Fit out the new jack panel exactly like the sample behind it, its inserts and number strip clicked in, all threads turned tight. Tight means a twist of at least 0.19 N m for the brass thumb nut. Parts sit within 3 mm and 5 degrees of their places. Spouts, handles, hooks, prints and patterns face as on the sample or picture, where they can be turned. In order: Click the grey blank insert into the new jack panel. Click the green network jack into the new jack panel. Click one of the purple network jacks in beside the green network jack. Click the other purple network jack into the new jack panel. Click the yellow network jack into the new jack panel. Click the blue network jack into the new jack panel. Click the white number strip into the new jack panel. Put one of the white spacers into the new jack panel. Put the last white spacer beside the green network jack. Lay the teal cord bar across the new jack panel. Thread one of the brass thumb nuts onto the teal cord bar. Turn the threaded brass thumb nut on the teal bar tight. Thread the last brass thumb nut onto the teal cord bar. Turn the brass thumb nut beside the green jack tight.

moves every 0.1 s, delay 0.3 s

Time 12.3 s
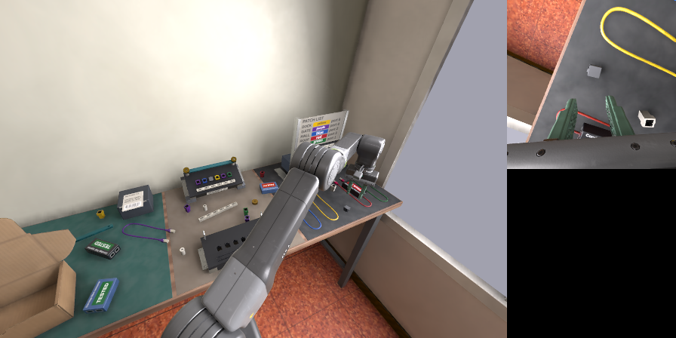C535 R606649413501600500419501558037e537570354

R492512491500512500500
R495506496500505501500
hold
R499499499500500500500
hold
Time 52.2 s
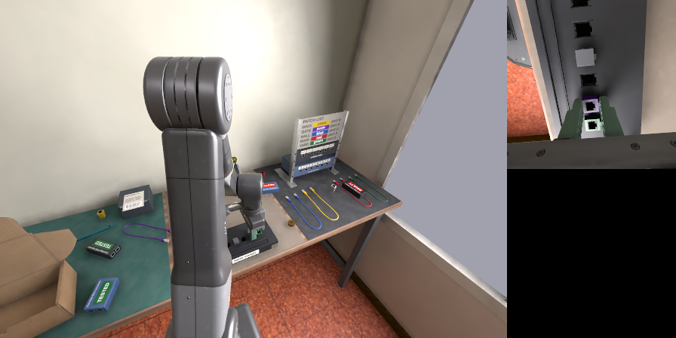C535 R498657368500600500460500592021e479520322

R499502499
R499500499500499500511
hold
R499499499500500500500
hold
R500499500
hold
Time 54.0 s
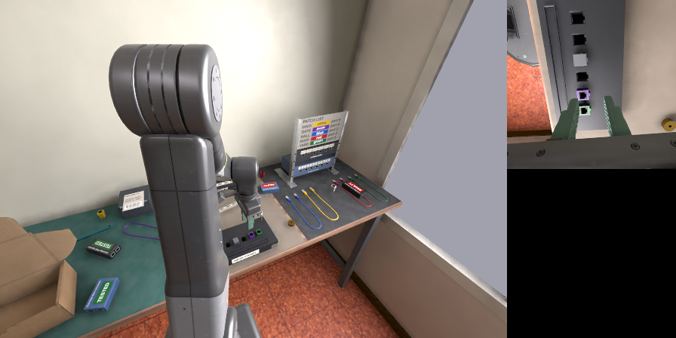C535 R492642372500600500454500589032e477516311

R453500529500474500500
R453500529500473501500
R454500529500473501500
R454500529500473501500
R454500528500474500500
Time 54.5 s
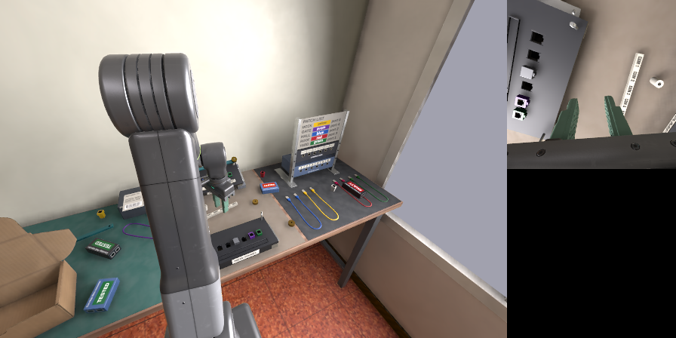C535 R466641387501600500420501560035e468519318

R454500528500476500500
R455500528501478501500
R459499526501482501500
R466500521500487501500
R478503513500493501500
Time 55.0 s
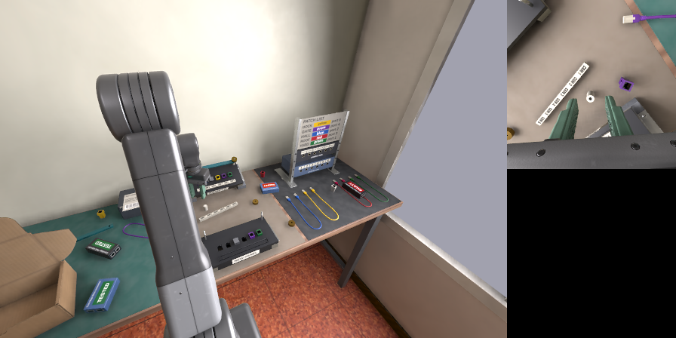C535 R441641404501600500401501516035e456526329

R489505506501497500500
R497503502
hold
hold
hold
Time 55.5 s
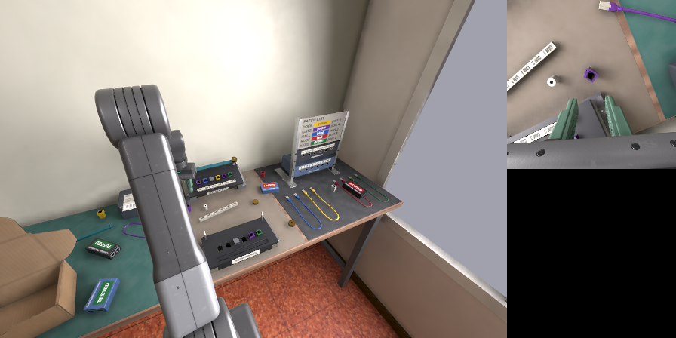C535 R428642412501600500400501498035e448533337

hold
hold
hold
R501499499
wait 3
R501502497500504500500
R501505495500510500500
R500507493500518500500
R500509492500526500500
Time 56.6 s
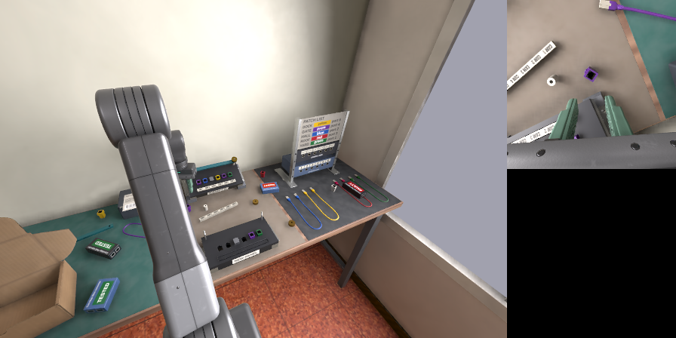C535 R428642412500600500400500498035e448533337

R500511492500530500500
R500512492500531501497
R501516492500524501500
R501519494500515500500
R501517496500508500500
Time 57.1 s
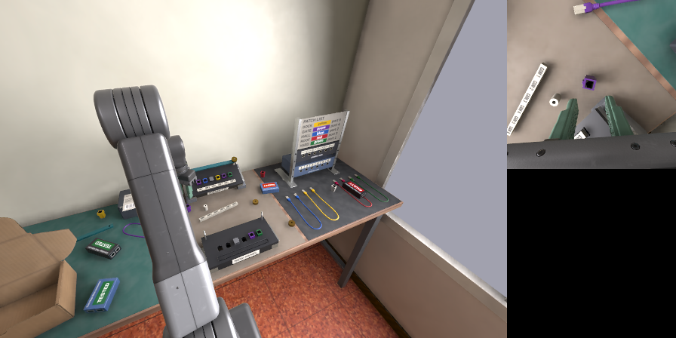C535 R428647409501600500407500536035e447533337

R500511498
R501505499
hold
hold
hold
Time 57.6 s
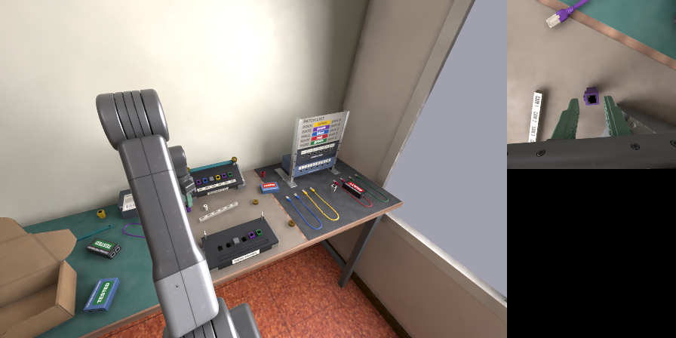C535 R428656406500600500420500560032e445535339

R500503499
R500508499
R500510499
R500509499
hold
hold
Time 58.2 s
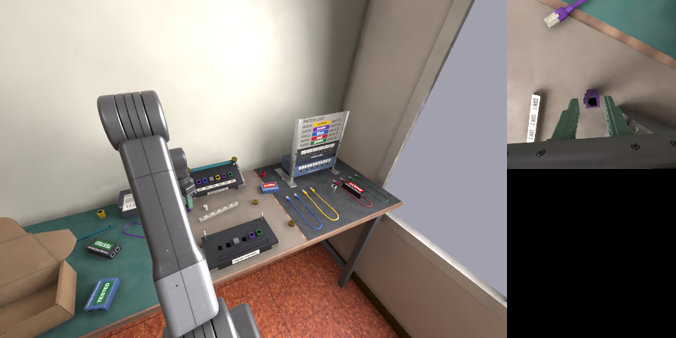C535 R428658406500600500420500559032e445536340

R500499500500500500468
hold
hold
hold
hold
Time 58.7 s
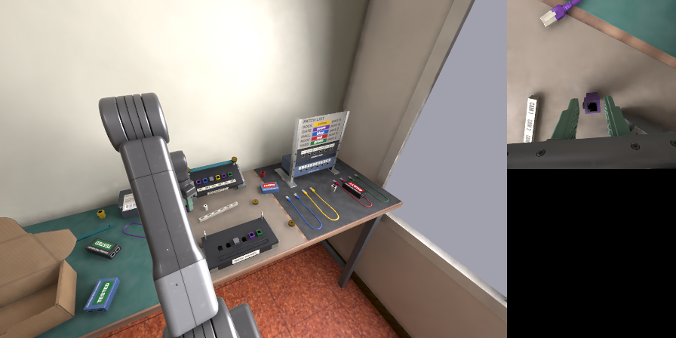C535 R428661406500600500419500559032e444538342

hold
hold
hold
hold
hold
R501493499
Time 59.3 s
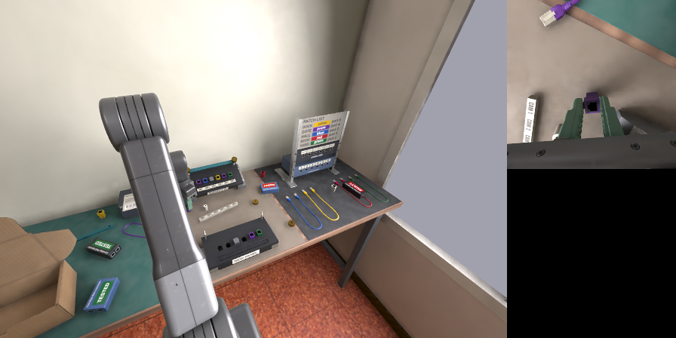C535 R428661406500600500419500559021e444538342

R501484499
R501471499
R501460498
R505454493500497500500
R511456486500492500500
R517469480500480500500
R520484476500468500500
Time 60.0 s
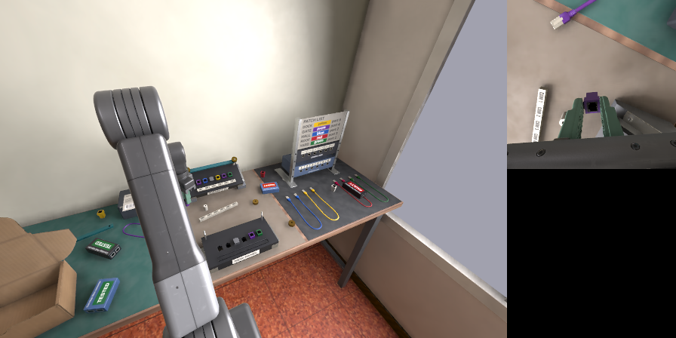C535 R428649406500600500420500559021e447533336

R521494474500463499500
R521498474500462499500
R520500475500462500500
R519500477500462500500
R518499478500462500500
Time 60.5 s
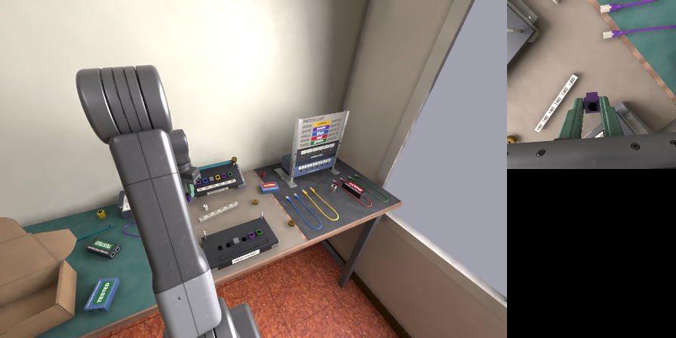C535 R437635396500600500402500519021e456523322

R517499478499462500500
R517499478500462500500
R517499479500462500500
R518500478500462499500
R518500478500462499500
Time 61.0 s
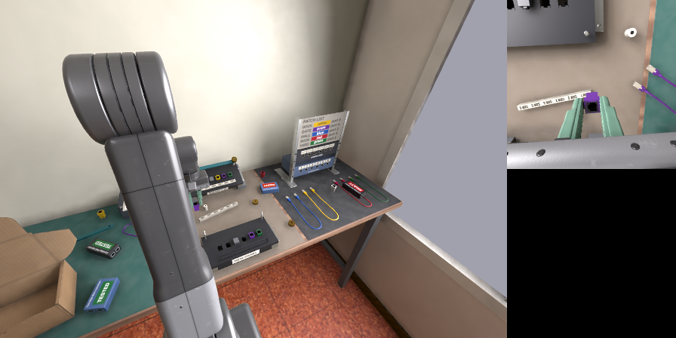C535 R447635383500600500414500449021e462518313

R518499478500462500500
R519499477500462500500
R520500475500462500500
R521501473500462500500
R522506472500465500500
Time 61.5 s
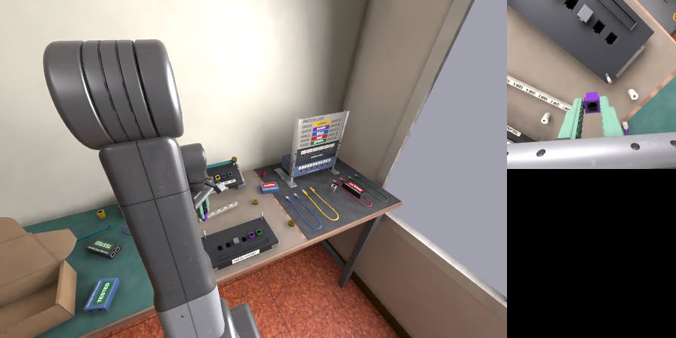C535 R457635372500600500470500405021e467515303

R521513474500470500500
R514525483500482500500
R506533493
R502529498500499499500
R500519500
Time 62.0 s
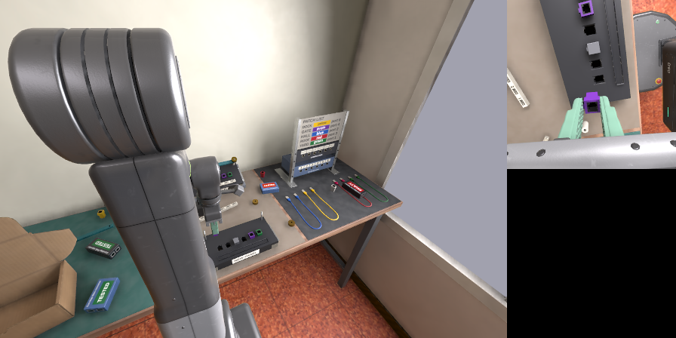C535 R469638358499600500535500406021e472513294

R500508499
R500502499
hold
hold
hold
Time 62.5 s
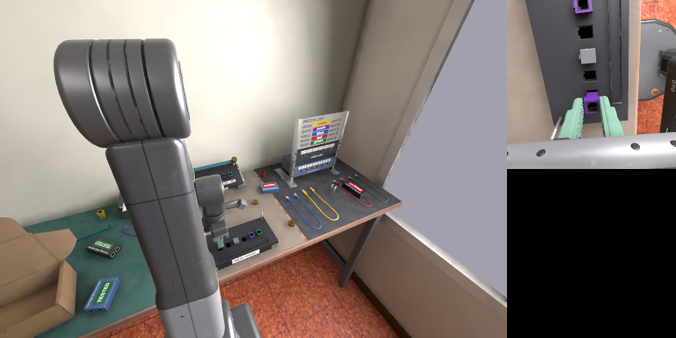C535 R470651356500600500541500409021e469515304

hold
R499500500
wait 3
R500502500
R501504500
R501504500
R500504500
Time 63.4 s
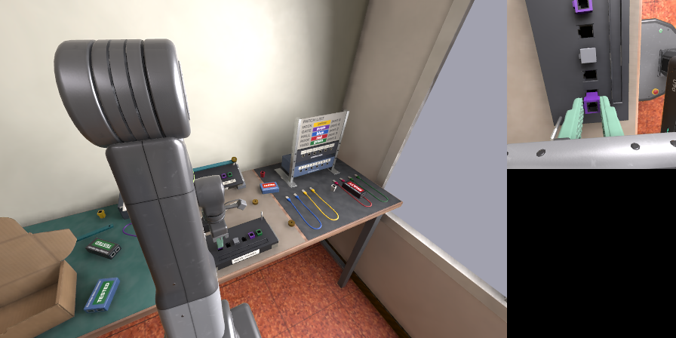C535 R470651356500600500541500409021e469515305

R500503500
R500501501
R499502501
R498502500
R499502499
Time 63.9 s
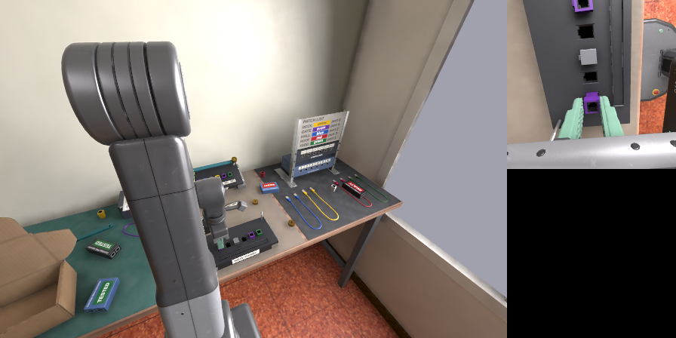C535 R470653356500600500541500409021e468515307

R499503498
R501503499
hold
R501501501
R501501502
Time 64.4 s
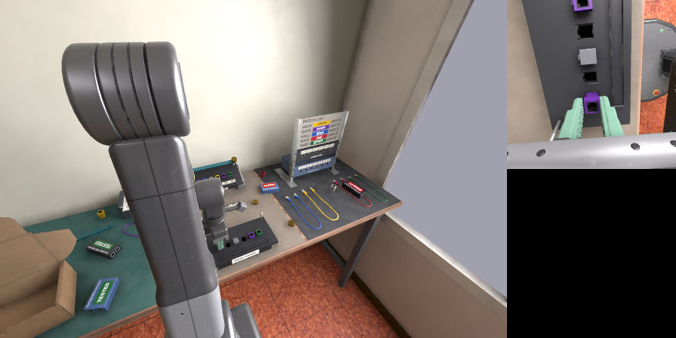C535 R470653356500600500541500409021e468516307

R500500501
R500500500
hold
hold
R500503500
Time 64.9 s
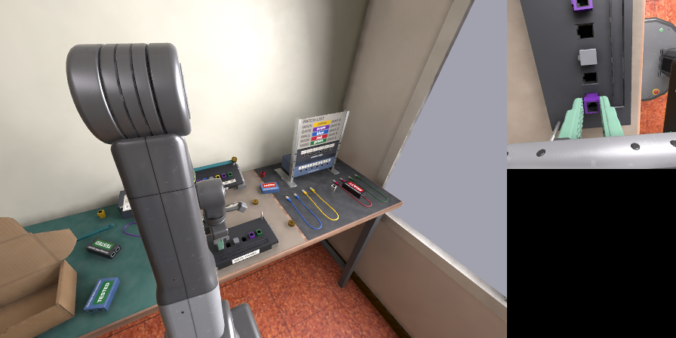C535 R470654356500600500540500409021e468516308

R500506500
R500508500
R500508500
R500509500
R500509500
hold
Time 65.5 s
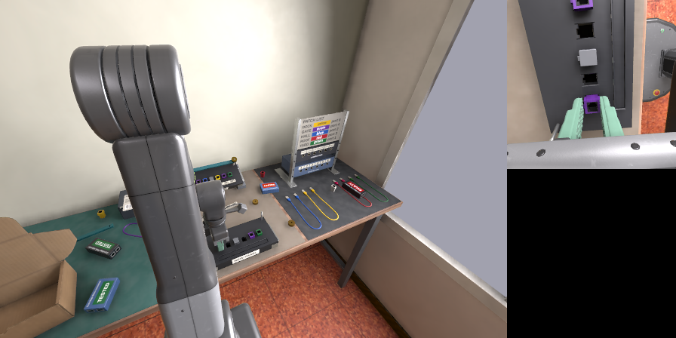C535 R470656356500600500541500409021e467516311

hold
R500503500
R500500500500500500511
hold
hold
hold
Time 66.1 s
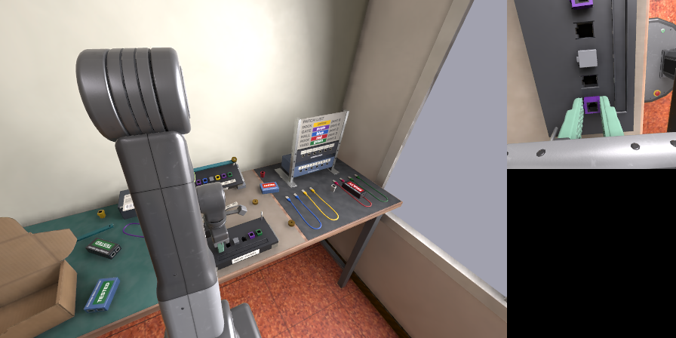C535 R470657356500600500541500409021e467517312

hold
hold
R500497499
R500491499e500491500
R500483500e500482501
R500477500e501478499
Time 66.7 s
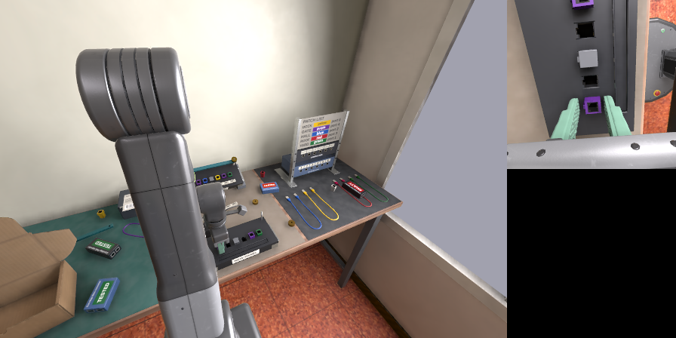C535 R470657356500600500541500409032e467517312

R500474499e502478495
R500476499e501478497
R500480500e500480501
R500485500e498482506
R500492499e498488507
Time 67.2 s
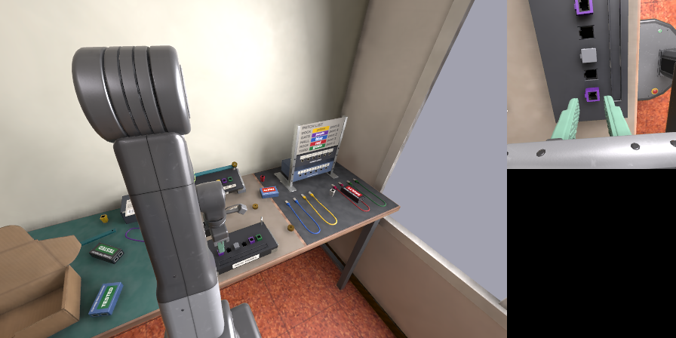C535 R470656356500600500541500409032e467516310

R500498499
hold
hold
hold
hold
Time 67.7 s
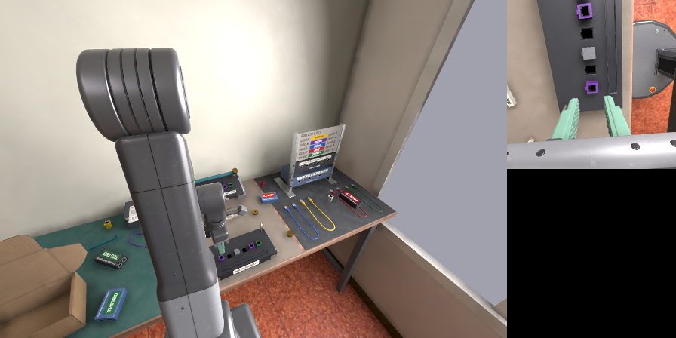C535 R470657356500600500541500409032e467517312

B500505500
B502516500
B503530500
B504542500
B505551500
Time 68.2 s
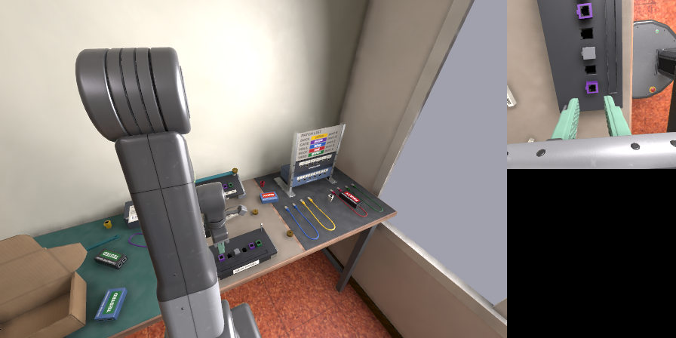C535 R470657356500600500541500409032e466517312

B506557500
B507561500
B507561500
B506557500
B505551500
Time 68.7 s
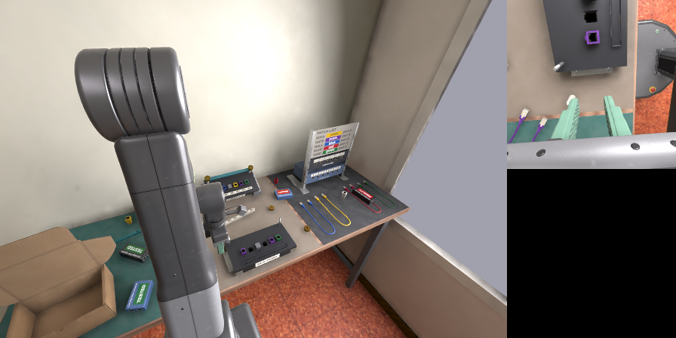C535 R470657356500600500541500409032e466517312

B504542499
B503531499
B502519500
hold
hold
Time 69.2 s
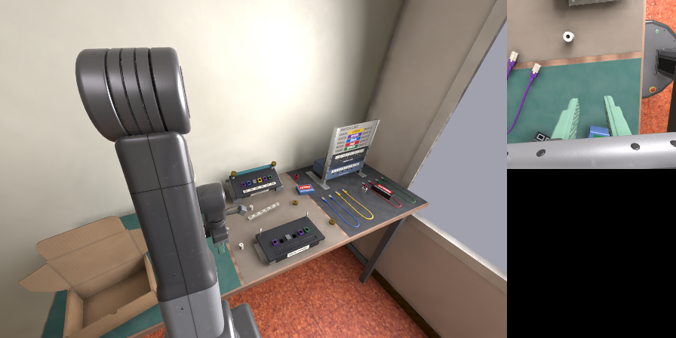C535 R470657356500600500541500409032e468517312

hold
hold
hold
hold
hold
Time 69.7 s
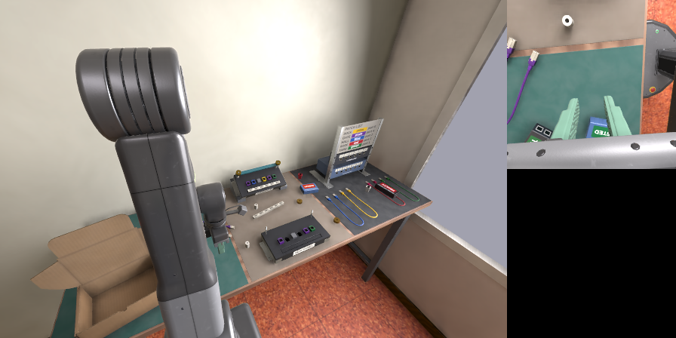C535 R470657356500600500540500409032e466517312

R495500503500501500500
R489500508500502500500
R479500516500505500500
R469499523500508500500
R462500528500510500500
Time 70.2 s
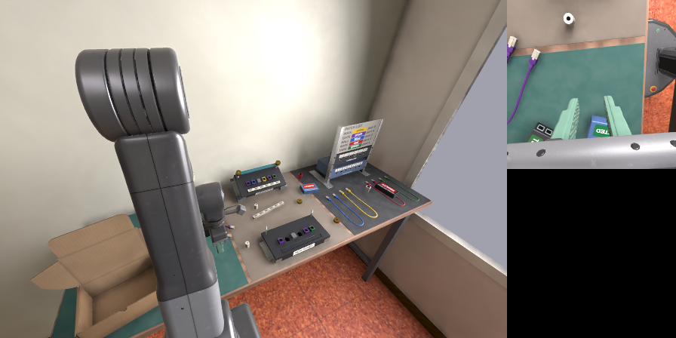C535 R469657357500600500539500408032e466517312

R458500532500513500500
R456500533500515500500
R455499532500516501503
R456499532501518501500
R457500533501519500500
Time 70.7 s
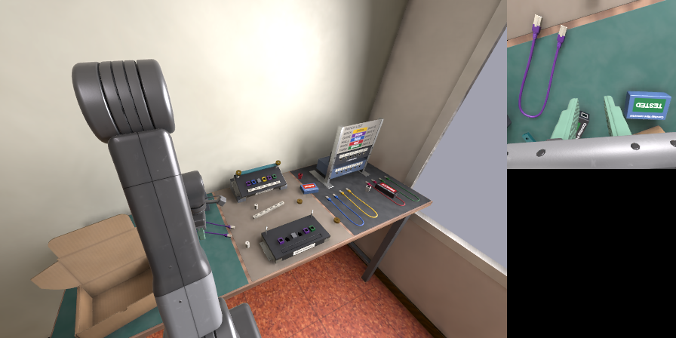C535 R449657371501600500521499402032e458521320

R456500533500519500500
R456500533500518501500
R457499532500518501500
R457499532500518500500
R456499532501517500500
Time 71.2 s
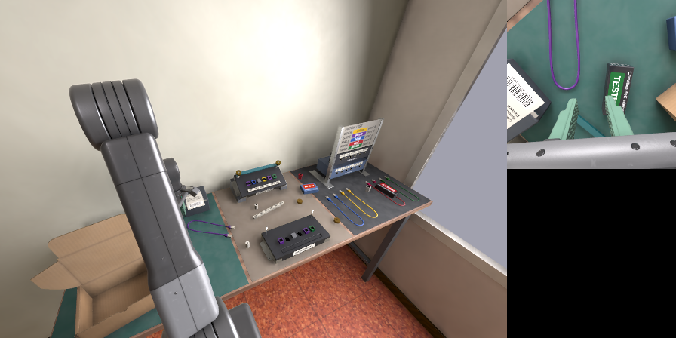C535 R425657390501600500487500401035e445529329

R456500533501516501500
R457500532500515501500
R459501531500513500500
R465506527501509500500
R474512520501506501500
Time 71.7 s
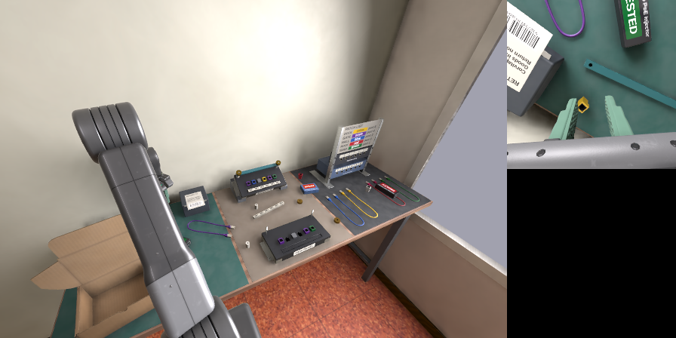C535 R400657408500600500456500410035e432542339

R487514510
R497513503
R501507499
hold
hold
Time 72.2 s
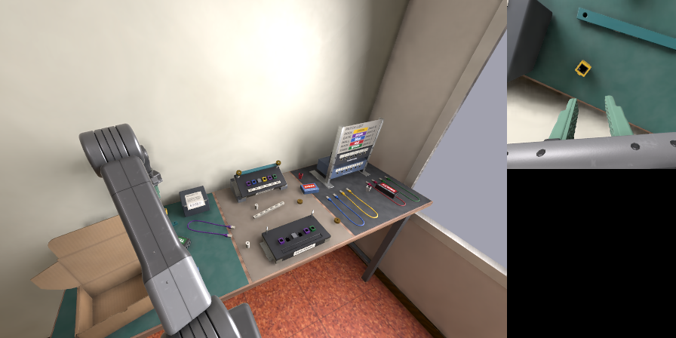C535 R386663419500600500444500417035e423556347

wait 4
R502499500
hold
hold
hold
R504502498500494500500
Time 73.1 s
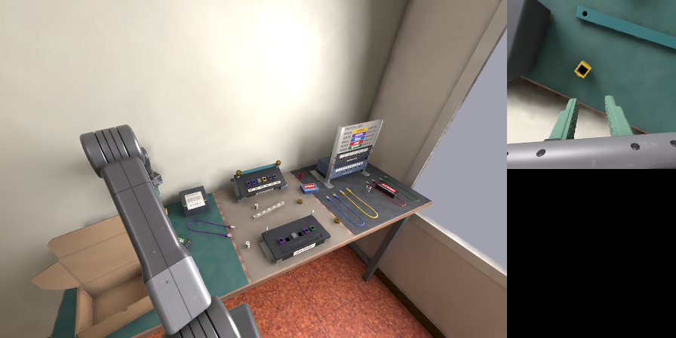C535 R386664419500600500444500417035e422557348

R508505497500485500500
R511508496500475500500
R513511495500466500500
R513512495500462500500
R513511495500464500500
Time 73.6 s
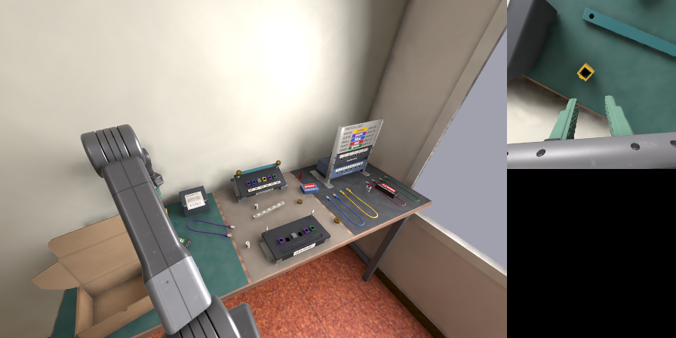C535 R388665418500600500454500411035e423557348

R511509496500472500500
R509507497500481500500
R505504497500490500500
hold
hold
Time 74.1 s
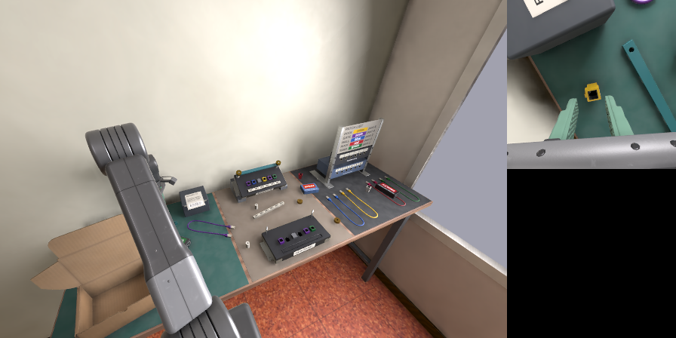C535 R394672416500600500515500401035e424556349

R501499500
hold
R501503499
R500507499
R500509499
R500508500
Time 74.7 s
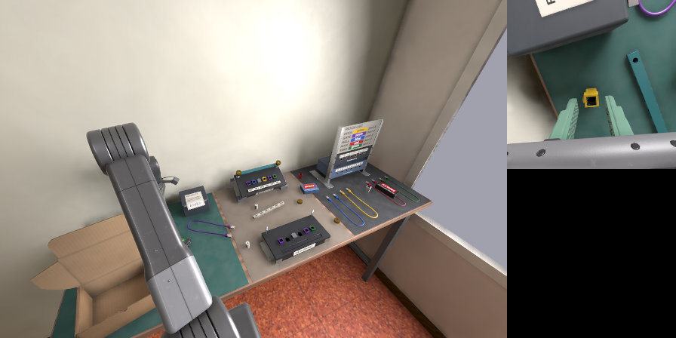C535 R395673416500600500523500403035e425556349

R500505499
hold
hold
R501499500500500500465
hold
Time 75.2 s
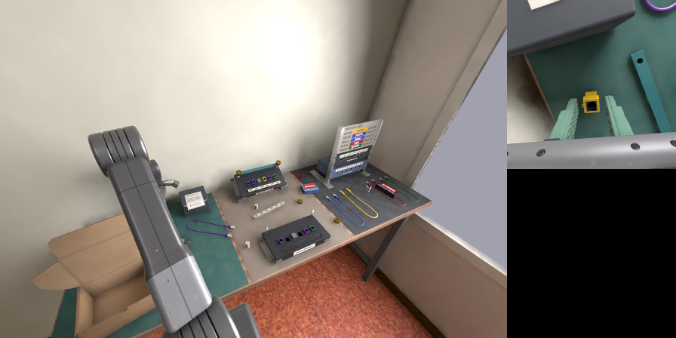C535 R395677415500600500523500403035e424559351

hold
R501499499
hold
hold
hold
hold
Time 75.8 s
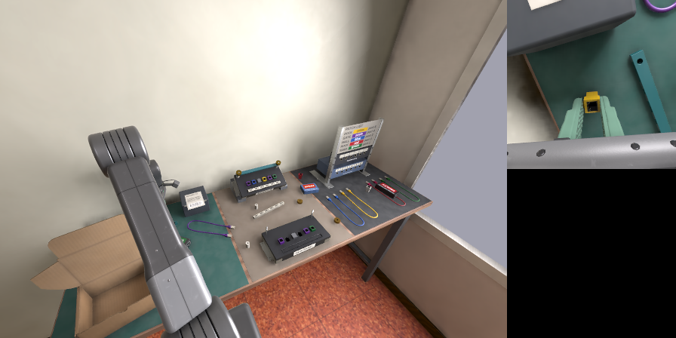C535 R395677416500600500523500403021e424559351

R501493499
R501485499
R501472499
R502460499
R510453497
R521454495
R536467492500499500500
R548483489
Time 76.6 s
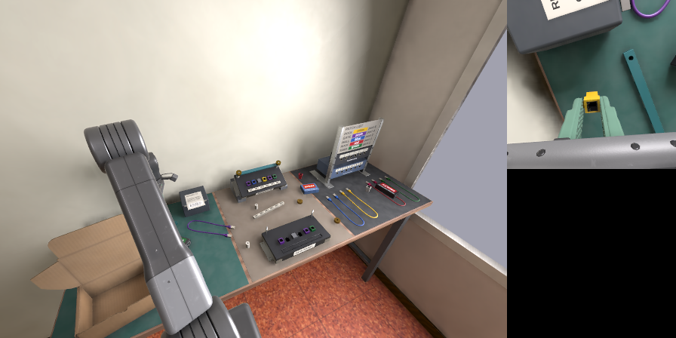C535 R395666415500600500523500403021e426552347

R555494488500499500500
R556498487500498500500
R555498487500498499500
R555498487500498499500
R555499487500498500500
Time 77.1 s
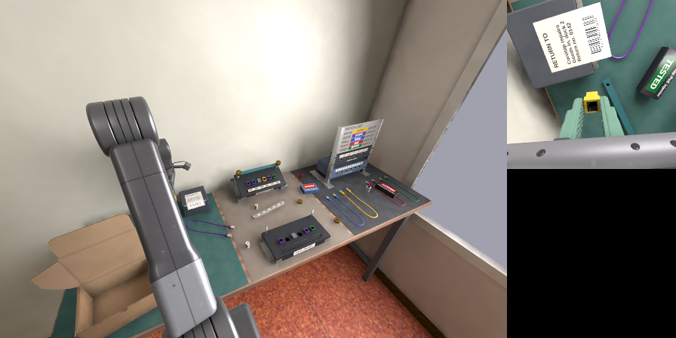C535 R416651411500600500525500403021e440538340

R556499487500498500500
R556499487500498499500
R555499487500498499500
R554498487500498500500
R555498487500497500500
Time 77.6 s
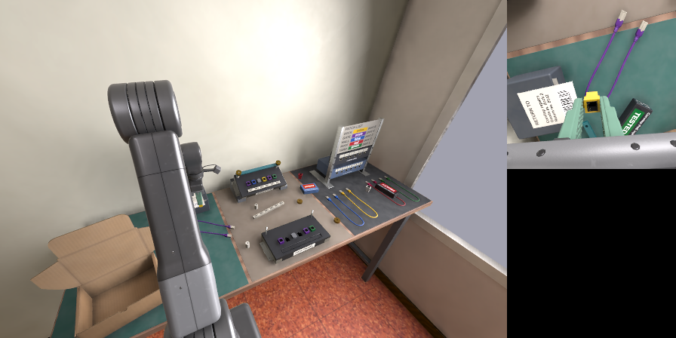C535 R446651405499600500528500404021e455530336

R555499487500497499500
R555499487500498499500
R555499487500498499500
R555498487500498499500
R554498487500498500500
